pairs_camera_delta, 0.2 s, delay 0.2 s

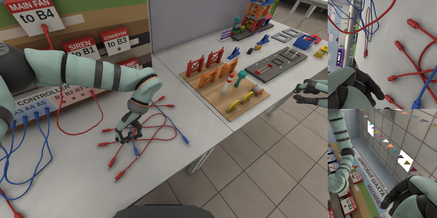R 303 -38 333, -68 -13 73, -62 -44 -65, 7, tips 15 26 90, 15 54 91, 5 36 62. L -105 109 468, 21 88 42, 91 -33 25, 7, tips 15 -25 90, 15 -54 91, 5 -37 62. Base. Head 0 41. Camera 507, 0 -60 -80

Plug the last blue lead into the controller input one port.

R: position x=+0 y=+0 z=+0 rotation rx=+0.0 ry=+0.0 rz=+0.0 grip=-1 thumb thumb_x=+0 thumb_y=+0 thumb_z=+0 index index_x=+0 index_y=+0 index_z=+0 middle middle_x=+0 middle_y=+0 middle_z=+0 | L: position x=+1 y=+27 z=+35 rotation rx=-0.1 ry=+0.4 rz=+0.8 grip=+1 thumb thumb_x=+0 thumb_y=+0 thumb_z=+0 index index_x=+0 index_y=+0 index_z=+0 middle middle_x=+0 middle_y=+0 middle_z=-1 | base forward=+0 left=+0 turn_left=+0.0 | head pan=+0.2 tilt=+0.0
